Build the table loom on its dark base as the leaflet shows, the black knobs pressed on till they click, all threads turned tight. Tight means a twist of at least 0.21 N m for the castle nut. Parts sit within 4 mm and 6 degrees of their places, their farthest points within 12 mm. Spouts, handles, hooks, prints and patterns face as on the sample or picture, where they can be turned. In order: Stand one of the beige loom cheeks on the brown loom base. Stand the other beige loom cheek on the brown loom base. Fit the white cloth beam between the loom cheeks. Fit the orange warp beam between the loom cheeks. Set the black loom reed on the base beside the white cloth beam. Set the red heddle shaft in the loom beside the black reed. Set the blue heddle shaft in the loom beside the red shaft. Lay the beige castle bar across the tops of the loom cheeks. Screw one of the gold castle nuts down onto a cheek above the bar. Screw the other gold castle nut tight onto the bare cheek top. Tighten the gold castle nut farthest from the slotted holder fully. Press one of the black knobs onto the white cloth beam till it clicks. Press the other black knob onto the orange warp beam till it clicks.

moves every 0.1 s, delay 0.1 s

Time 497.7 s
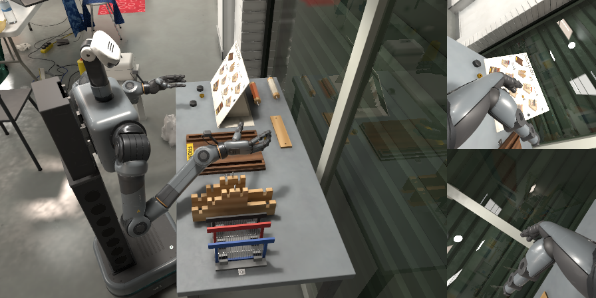C545 R531713481557486581581496442096t517487622i529606624m506607625r482607621e421766415 L448726581591485461458478412096t517513622i529394624m506393625r482393621e315746543

hold
R500499500 L500499500
R500496500e500496500 L500496500e500496500
R500492500e499491500 L500492500e500492499
R500488500e499487500 L500488500e501488499
R500485500e499484500 L500485500e500485499
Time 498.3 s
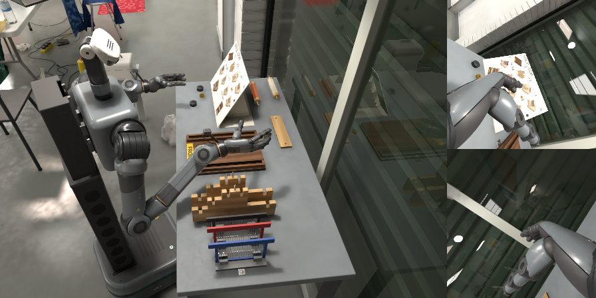C545 R531710481557486581581496442096t517487622i529606624m506607625r482607621e421764415 L448724581591485461458478412096t517513622i529394624m506393625r482393621e315744543

R500481500e500481500 L500481500e500481500
R500478500e501480500 L500478500e499478503
R500475500e504479498 L500475500e497475508
R500475500e504479498 L500475500e496474509
R500478500e501480500 L500478500e499478503
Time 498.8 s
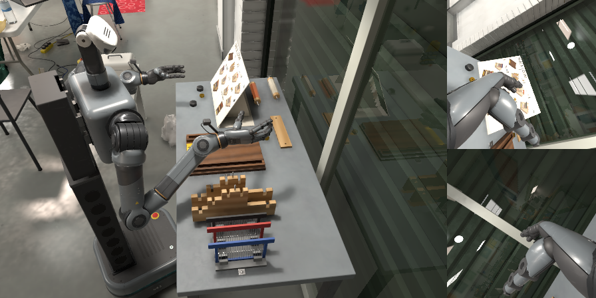C545 R531698481557486581581496442096t517487622i529606624m506607625r482607621e422754414 L447711581591485461458478412096t517513622i529394624m506393625r482393621e314733545

R500480500e499480500 L500480500e500481499
R500480499e499480500 L500480500e501481499
R500480500e500480500 L500480500e500480500
R500481500e499480501 L500481500e501481499
R500480500e500480500 L500480500e500480500
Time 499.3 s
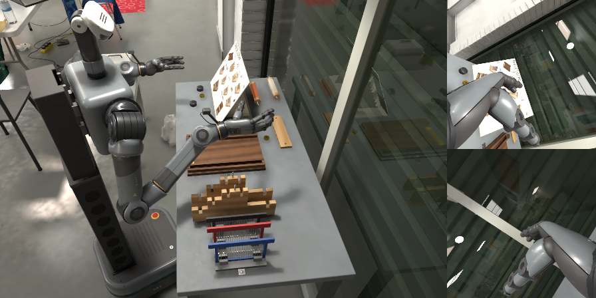C545 R531687481557486581581496442096t517487622i529606624m506607625r482607621e422743414 L447700581591485461458478412096t517513622i529394624m506393625r482393621e314721546

R500480500e500480500 L500480500e501481499
R500479500e500480500 L500479499e500480501
R500480500e500480500 L500480500e500480500
R500481500e499480500 L500481500e501481499
R500481500e498480501 L500481500e501482498
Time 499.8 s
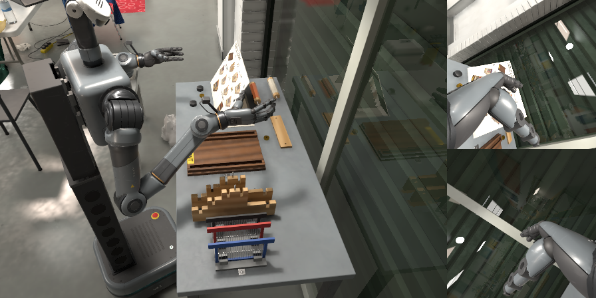C545 R531675481557486581581496442096t517487622i529606624m506607625r482607621e422732414 L447689581591485461458478412096t517513622i529394624m506393625r482393621e314709546

R500480500e500480500 L500479500e500480500
R500480500e500480500 L500480500e500480500
R500479500e500480500 L500480500e500479501
R500480500e499480500 L500480500e500480499
R500480500e499480500 L500480500e500480500
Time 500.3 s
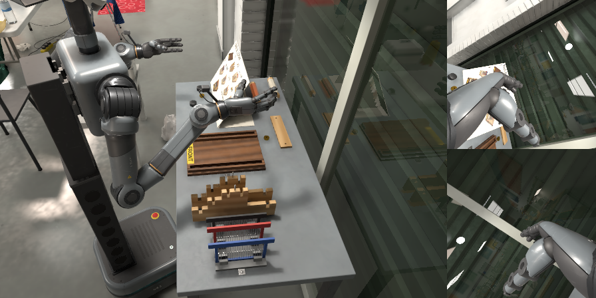C545 R531664481557486581581496442096t517487622i529606624m506607625r482607621e422720414 L447678581591485461458478412096t517513622i529394624m506393625r482393621e314698546

R500479500e500480500 L500479500e500480501
R500479500e500480500 L500479500e500479501
R500480500e499480500 L500480500e500480500
R500481500e499480500 L500481500e501481498
R500480500e500480500 L500480500e501481499
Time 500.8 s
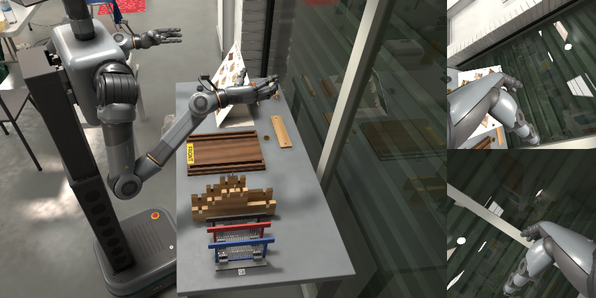C545 R531653481557486581581496442096t517487622i529606624m506607625r482607621e422709414 L447666581591485461458478412096t517513622i529394624m506393625r482393621e314687546

R500480500e500480500 L500479499e500480500
R500480500e499480500 L500480500e500481499
R500480500e499480500 L500480500e500480500
R500480500e499480500 L500480500e500480499
R500481500e498480501 L500482500e501482497
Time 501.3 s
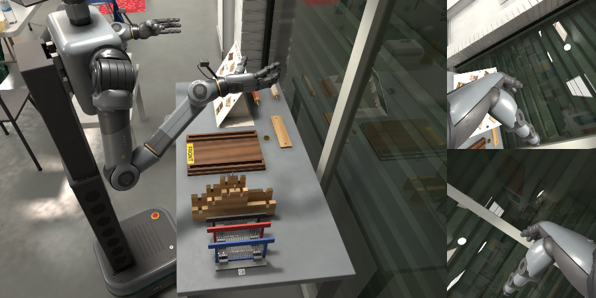C545 R531643481557486581581496442096t517487622i529606624m506607625r482607621e422698414 L447656581591485461458478412096t517513622i529394624m506393625r482393621e314676545

R500484500e496480502 L500484500e503485493
R500488500e495483502 L500487500e504488491
R500492499e497489501 L500492500e502492495
R500496499e499495500 L500496500e500496500
R500498500 L500498500
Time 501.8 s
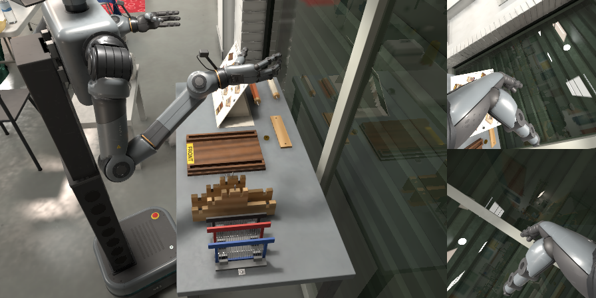C545 R531635481557486581581496442096t517487622i529606624m506607625r482607621e420688415 L448648581591485461458478412096t517513622i529394624m506393625r482393621e315668542

hold
hold
B500500503
B500500511
B500500524
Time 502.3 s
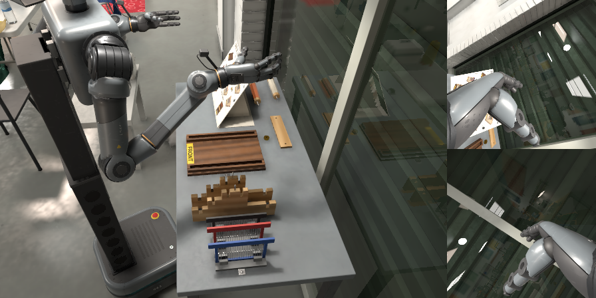C545 R531635481557486581582496442096t517487622i529606623m506607625r482607621e421688415 L447648581591485461459478412096t517513622i529394624m506393625r482393621e315668543

R500499501 L499500501 B500500537
R499499502 B500500547
B500500556
R499500501 B500500563
R500500501 L499499500 B500500569
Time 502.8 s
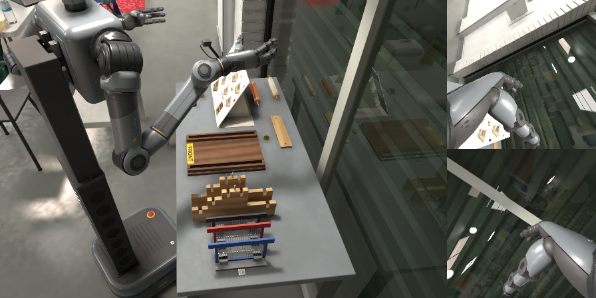C545 R530635502545486588589496455096t517487622i529606623m506607625r482607621e430688421 L432648589595485474471478407096t517513622i529394624m506393625r482393621e307668532

B500500573
B500500576
B500500577
B500500575
B500500571
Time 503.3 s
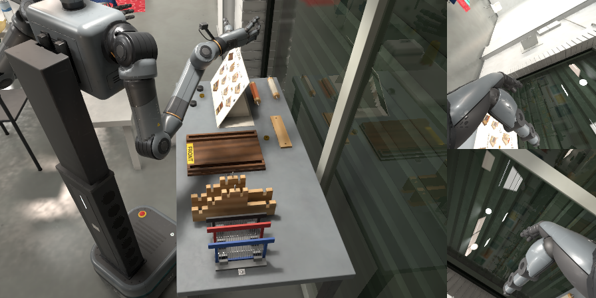C545 R516635546515486598599496484096t517487622i529606623m506607625r482607621e445688436 L397648599599485505501478402096t517513622i529394624m506393625r482393621e296668508

B500500565
B500500558
B500500549
B500500539
R501500499 L501500500 B500500527
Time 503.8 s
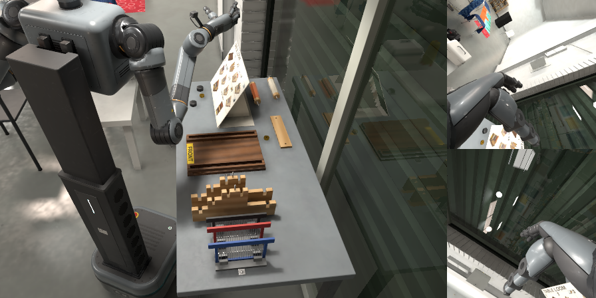C545 R498635574493486599600496506096t517487622i529606623m506607625r482607621e454688452 L370648599595485527523478405096t517513622i529394624m506393625r482393621e292668486

B500500515
R501500498 L502500500 B502500504
B508500500
B518500499
B530500500
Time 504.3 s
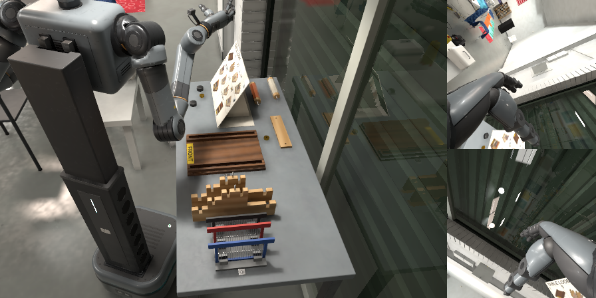C545 R495634579489486598599496510096t517487622i529606623m506607625r482607621e456688457 L366648599594485531527478406096t517513622i529394624m506393625r482393621e292668483

R502502507 B540500501
B548500501
B555500501
B560500502
B563500502
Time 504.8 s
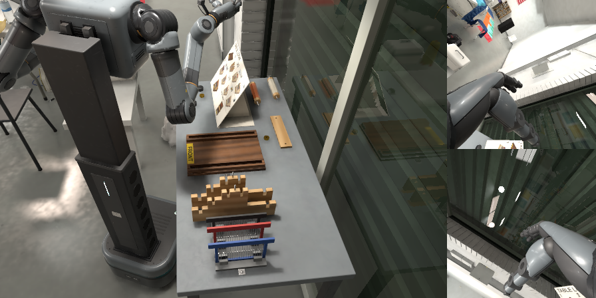C545 R503635601489486598599496511096t517487622i529606623m506607625r482607621e464688479 L374648621594485531527478406096t517513622i529394623m506393625r482393621e300668505

B565500502
B564500502
B562500502
B558500502
B552500502
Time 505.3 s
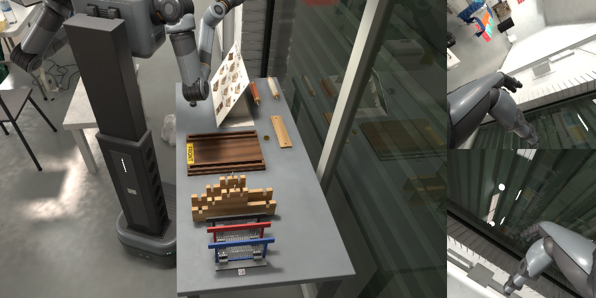C545 R515635639488486598599496511096t517487622i529606623m506607625r482607621e475688512 L385648658594485531528478406096t517513622i529394623m506393625r482393621e311668537

B544500501
B535500501
B525500501
B514500500
hold
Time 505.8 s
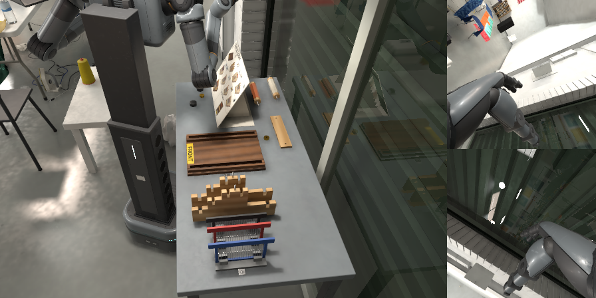C545 R521635659488486598599497512096t517487622i529606623m506607625r482607621e482688534 L391648677594485532528478407096t517513622i529394623m506393625r482393621e318668558

B500500495
B499500489
B499500482
B500500476
R502501502 B501500470
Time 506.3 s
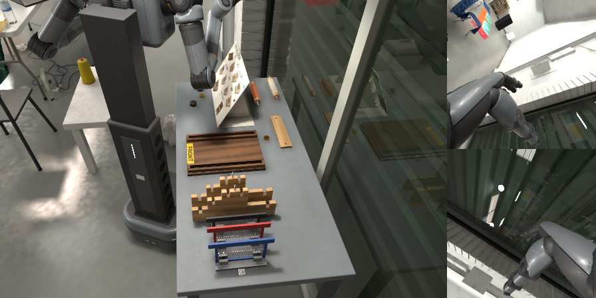C545 R523634654491486599600496508096t517487622i529606623m506607625r482607621e482688533 L395648677595485528525478406096t517513622i529394623m506393625r482393621e318668562

B500500465
B500500461
L500499498 B500500456
R500500498 B500500451
B500500445
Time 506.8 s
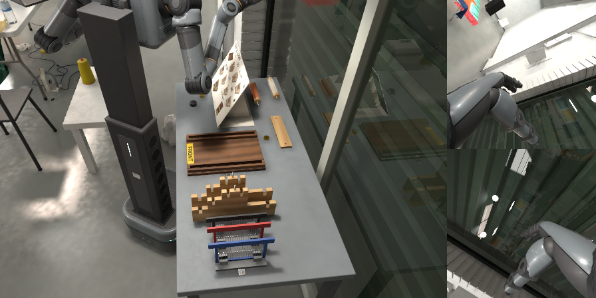C545 R537634636506486599600496493096t517487622i529606623m506607625r482607621e478688524 L413648678598485514510478403096t517513622i529394623m506393625r482393621e319668575

B500500441
B500500437
L501500499 B500500434
B500500430
R500499499 B500500426
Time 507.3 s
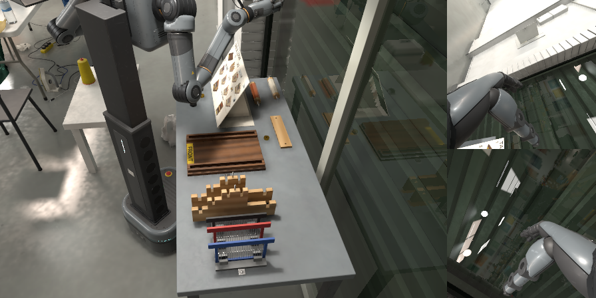C545 R550635608527486595596496472096t517487622i529606623m506607625r482607621e467688509 L438648675599485493490478403096t517513622i529394623m506393625r482393621e325668596

B500500423
B500500421
B500500419
R499500499 B500500417
R499500499 B500500416
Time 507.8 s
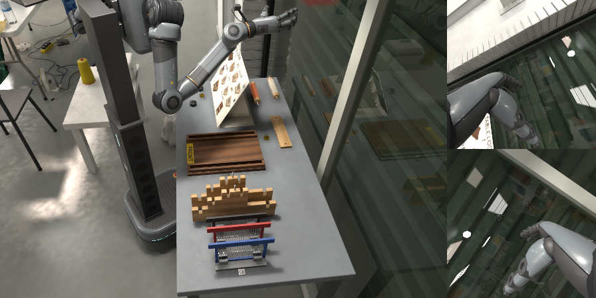C545 R558635561556486582582496443096t517487622i529606623m506607625r482607621e450688495 L473648661591485462459478411096t517513622i529394623m506393625r482393621e339668619

B500500415
B500500415
B500500415
B500500416
B500500417
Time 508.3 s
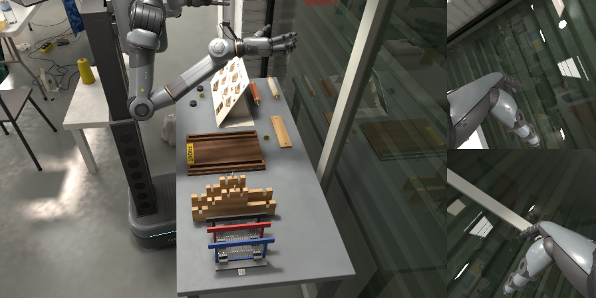C545 R550635514579486559560496420096t517487622i529606623m506607625r482607621e427688486 L502648635574485435433478429096t517513622i529394623m506393625r482393621e362668639

B500500419
B500500420
B500500422
B500500425
B500500429
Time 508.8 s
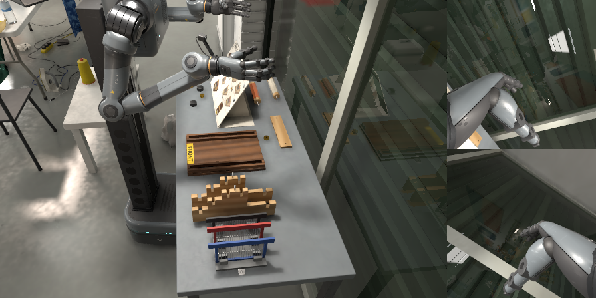C545 R529635474594486533532496405096t517487622i529606623m506607625r482607621e403688485 L520648604551485415415478453096t517513622i529394624m506393625r482393621e388668651

B500500433
B500500436
B500500440
B500500445
B500500450
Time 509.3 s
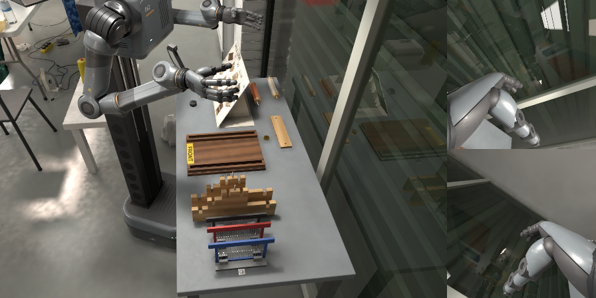C545 R507635449598486511510496401096t517487622i529606623m506607625r482607621e384688489 L527648578530485406406478473096t517513622i529394623m506393625r482393621e412668654

R501500501 L500500501 B500500455
B500500460
B500500465
B500500471
B500500476
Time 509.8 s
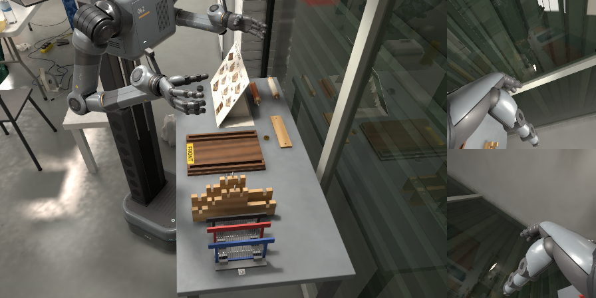C545 R485635434599486493492496400096t517487622i529606623m506607625r482607621e373688495 L529648557513485402403478491096t517513622i529394623m506393625r482393621e427668652

B500500482
R501500501 L500500501 B500500488
B500500495
hold
hold
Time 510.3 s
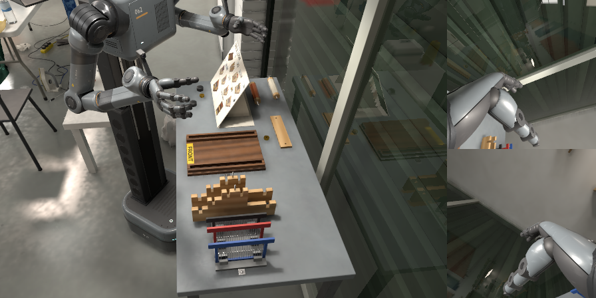C545 R479635431598486488487496401096t517487622i529606623m506607625r482607621e369688498 L528648552508485401403478495096t517513622i529394623m506393625r482393621e432668651

B500500500
Rr500498500
Rr502475501
Rr505446485
Rr504441460
Rr502462447
Rr501486465
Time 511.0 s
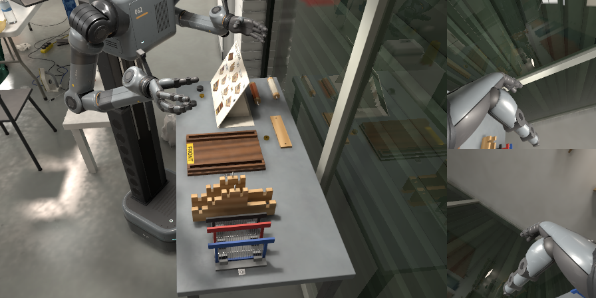C545 R479635431598486488487496401096t517487622i529606623m506607625r487546594e369688498 L528648552508485401403478495096t517513622i529394623m506393625r482393621e432668651

hold
Rr500500495
Rt500503501i500497501m500497500
Rt500508502i499492501m500491500
Rt500512502i499489501m500488500r500500499
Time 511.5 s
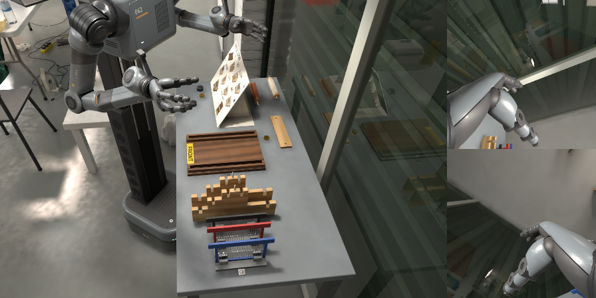C545 R479635431598486488487496401096t517488622i529604624m506605625r487540568e369688498 L528648552508485401403478495096t517513622i529394624m506393625r482393621e432668651

Rt500511501i499488500m500488500
Rt500511500i499489500m500488500
Rt500509500i499489500m500488500
Rt500510500i499488500m500488500
Rt500511500i499489500m500488500
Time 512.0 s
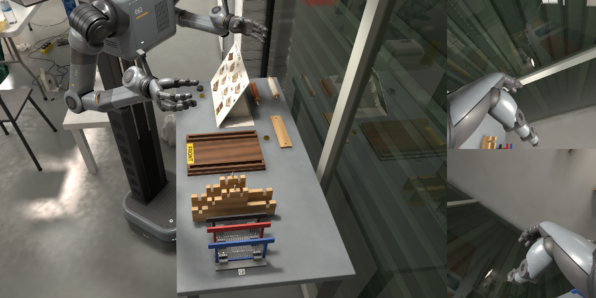C545 R479635431598486488487496401063t517506624i527585625m506586625r487540567e369688498 L528648552508485401403478495096t517513622i529394624m506393625r482393621e432668651

Rt500510500i499489500m500488500
Rt500509500i500495500m500495500
Rt500499500i500499500
Rt501513498i499491499m500492498r500500498
Rt500502500i500498500m500498500r500500499
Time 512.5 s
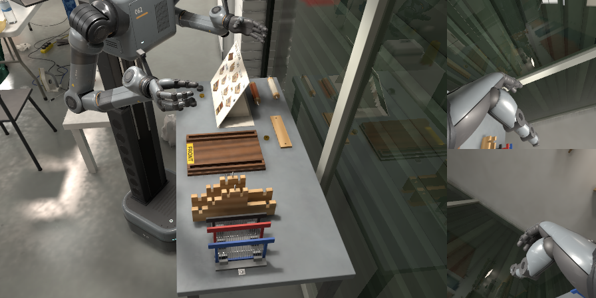C545 R479635431598486488487496401042t517516624i526574625m506574625r487540567e369688498 L528648552508485401403478495096t517513622i529394623m506393625r482393621e432668651

Rt500502500i500499500
Rt499499500r500500501
Rm500501500
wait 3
R501501500
R502503499499500502500
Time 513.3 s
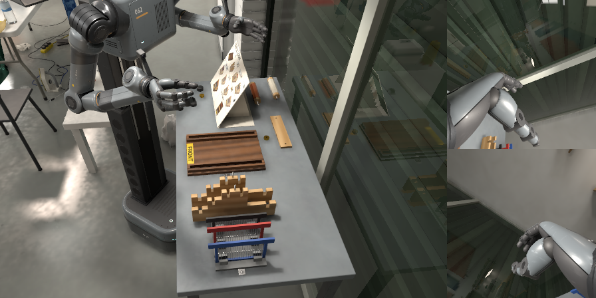C545 R479635431598486488487496401034t517522623i526572625m506572624r487540567e369688498 L528648552508485401403478495096t517513622i529394623m506393625r482393621e432668651

R504505499499500504500e501500497
R506508498499500505500e503501497
R508512497498499507500e503501496
R510514497497499509500e503500495
R512517498496499511500e504500493
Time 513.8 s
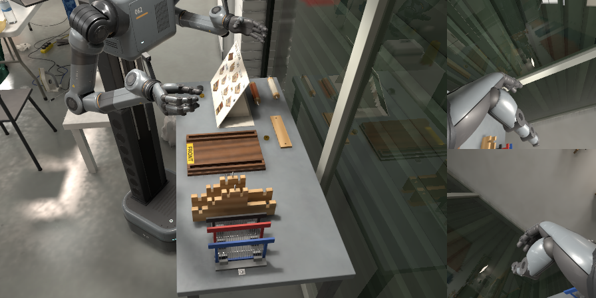C545 R482639430599494489488493401034t517522623i526572625m506572624r487540567e370689496 L528648552508485401403478495096t517513622i529394623m506393625r482393621e432668651

R514521498496498513500e504500492
R515524497496497514500e505500491
R516526498495496516500e506500490
R517529499493495518500e506500489
R518532499492494519500e507500488
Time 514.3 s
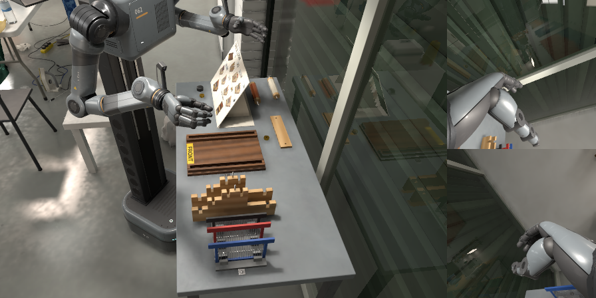C545 R491654429597522494498481402034t517522623i526572625m506572624r487540567e373689492 L528648552508485401403478495096t517513622i529394624m506393625r482393621e432668651

R518534500492493520500e508499487
R518536502491491522500e508499487
R517538503490489523500e509499486
R516539505489487523500e509498485
R515540506488485524500e509498485
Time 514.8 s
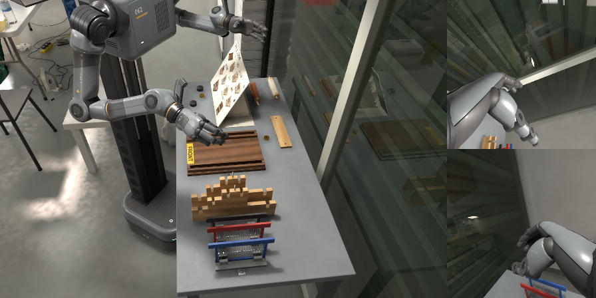C545 R500675430581558502525469408034t517522623i526572625m506572624r487540567e377688485 L528648552508485401403478495096t517513622i529394624m506393625r482393621e432668651

R513541507487483524500e510497485
R511541508487480523500e510497485
R508540509487478523500e511496484
R506539509486476522500e511496484
R503537509486474520500e511495484
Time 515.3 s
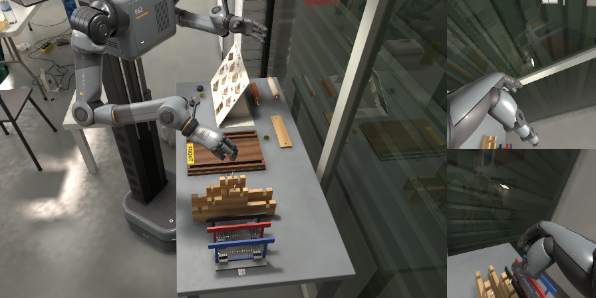C545 R505699435546588508569470435034t517522623i526572625m506572624r487540567e383687477 L528648552508485401403478495096t517513622i529394623m506393625r482393621e432668651

R501534509487472519500e511494484
R500532509487471518500e512494484
R498530508487469516500e512493485
R496526507488468513500e511493486
R496523507489467511500e511492486
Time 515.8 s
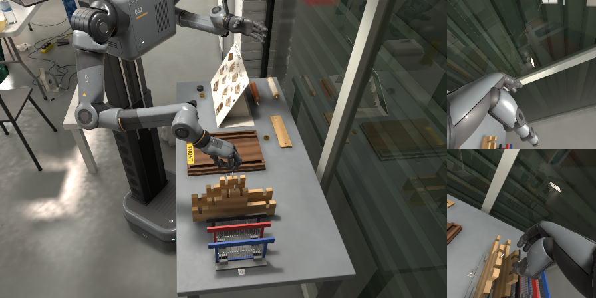C545 R504718439512599499599488489034t517522623i526572625m506572624r487540567e389684468 L528648552508485401403478495096t517513622i529394623m506393625r482393621e432668651

R495520506490467509500e511492486
R495517505492467507500e511492486
R495514504493467505500e511492487
R496511503494467503500e511491487
R497509503495468501500e510491488
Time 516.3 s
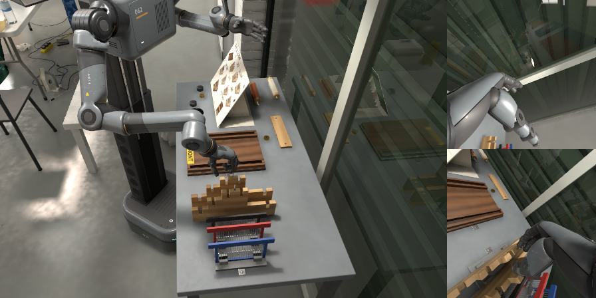C545 R501728442503599486586505551034t517522623i526572625m506572624r487540567e395679461 L529648552508485401403478495096t517513622i529394623m506393625r482393621e432668651

R497507503496470499500e509491489
R497504502497471497500
R498502502498472496500
R499501502499474495500
R500499501500477494500
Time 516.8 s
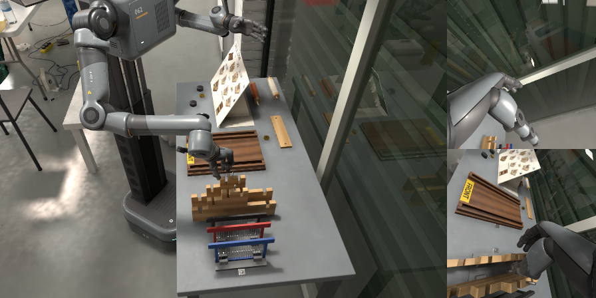C545 R500730443516598485546506589034t517522623i526572625m506572624r487540567e400674455 L528648552508485401403478495096t517513622i529394623m506393625r482393621e432668651

R500498501500479493500e506492492
R500498502501480493500
R500497502501482494500
R501496502501485494500e505493494
R501496501501487494500e503493493
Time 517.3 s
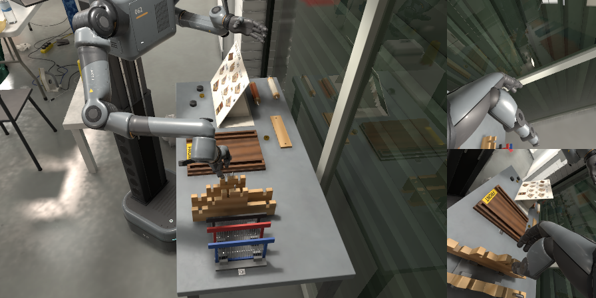C545 R500729445532595495510502600034t517522623i526572625m506572624r487540567e404671451 L528648552508485401403478495096t517513622i529394624m506393625r482393621e432668651

R501497501501489494500e503495495
R501497501501491495500
R501497500501493496500
R500498501501495497500
hold
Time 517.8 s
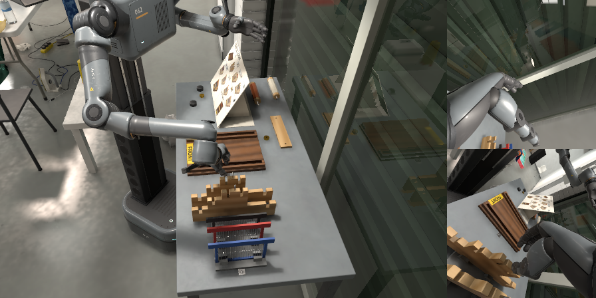C545 R501727445542591504492500600034t517522623i526572625m506572624r487540567e405668449 L528648552508485401403478495096t517513622i529394623m506393625r482393621e432668651

hold
R502504499t500501500i500498500m500499500
R505508499500499500500t500504500m500498500
R508513499t501515497i499492498m500493498r500500498
R511518498500499500500t500504500i500497500m500498500r500500499
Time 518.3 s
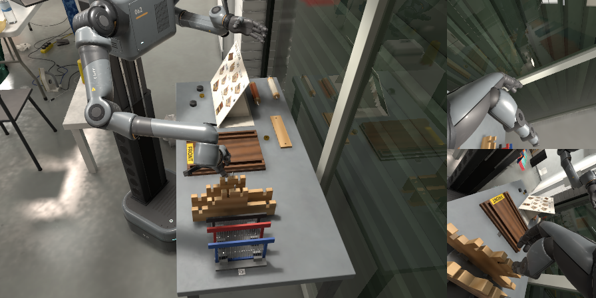C545 R503730445542591505490500599030t517524623i526570625m506571624r487540567e407669449 L528648552508485401403478495096t517513622i529394623m506393625r482393621e432668651

R512521498t500497501i500502501m500501501r500500501
R512520498500499499500i500504501r500500501
R509516498
R506511499t500498500
R503505499
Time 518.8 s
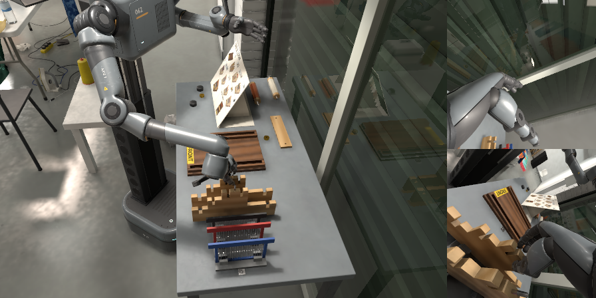C545 R509740444543590506488499599029t517524624i526570625m506570625r487540567e418669453 L529648552508485401403478495096t517513622i529394623m506393625r482393621e432668651

R500502500
hold
Rt500504500i500497500m500496500
Rt500506500i499495500m500494500
Ri499494500m500494500
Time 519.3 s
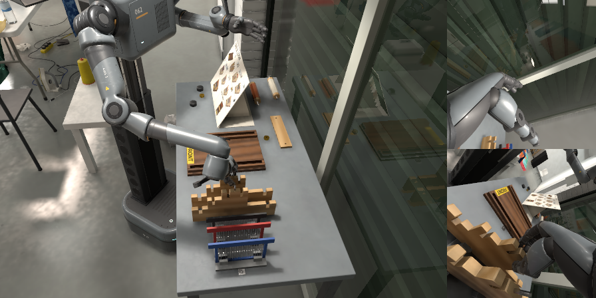C545 R509741444543590505488500599027t517525624i525568625m506568625r487540567e419669453 L528648552508485401403478495096t517513622i529394623m506393625r482393621e432668651

Rt500505500i499494500m500494500
Rt500504500i499494500m500494500
Rt500505500i499494500m500494500
Rt500500499i499494500m500494500
Rt501511497i500495498m500495497
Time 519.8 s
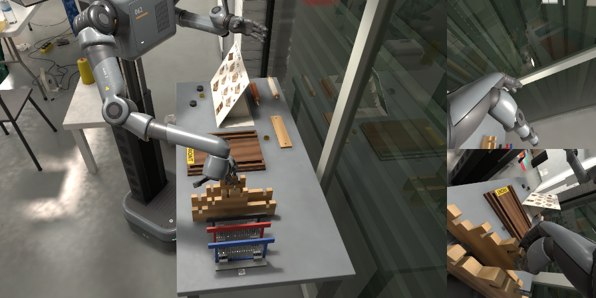C545 R509741444543590505488500599013t517530624i525560625m506560626r487540567e419669453 L528648552508485401403478495096t517513622i529394623m506393625r482393621e432668651

Rt504532486i499485493m500486492r500500497
Rt508549471i498477488m500479486
Rt509551467i498474486m500476485r500500497
Ri498473486m500475485r500500497
Rt509549468r500500497
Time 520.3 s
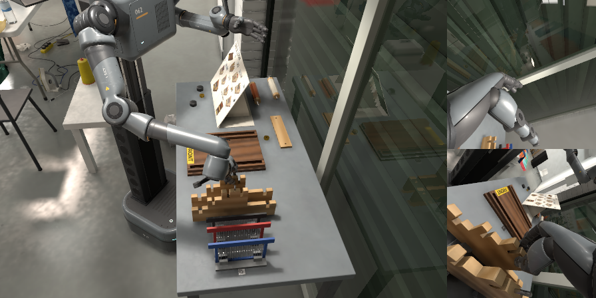C545 R509741444543590505488500599009t516533623i525559624m506559624r487540563e419669453 L529648552508485401403478495096t517513622i529394624m506393625r482393621e432668651

Rm500475484r500500497
Rr500500497
hold
Rt510549468r500501498
R500498500
hold
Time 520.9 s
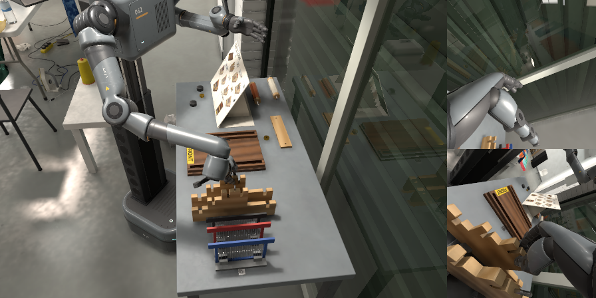C545 R509741444543590505488499599009t516533623i525559624m506559624r487541558e419669453 L529648552508485401403478495096t517513622i529394623m506393625r482393621e432668651

Rr500501498
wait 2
R500494500
R500488500
R499480500
R498475503
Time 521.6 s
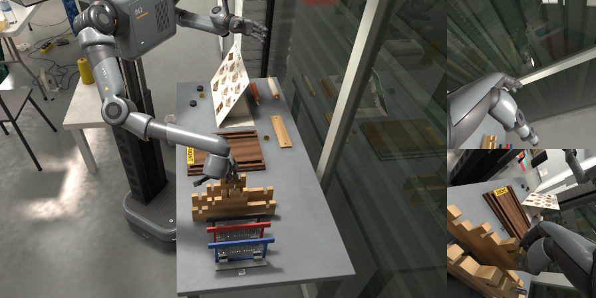C545 R509738444543590505488500599009t516533623i525559624m506559624r487542556e419669453 L529648552508485401403478495096t517513622i529394623m506393625r482393621e432668651

R497479517e485500495
R496487534e481505499
R494493545
R494495549
R494496550
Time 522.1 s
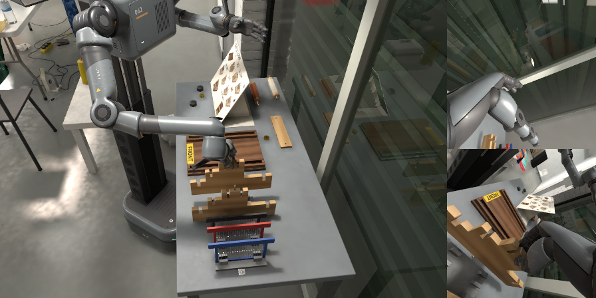C545 R507730457543590505488500599009t516533623i525559624m506559624r487542556e409671452 L529648551508485401403478496096t517513622i529394623m506393625r482393621e432668651

R494497551
R494497551
R494496550
R494496550
R494497550
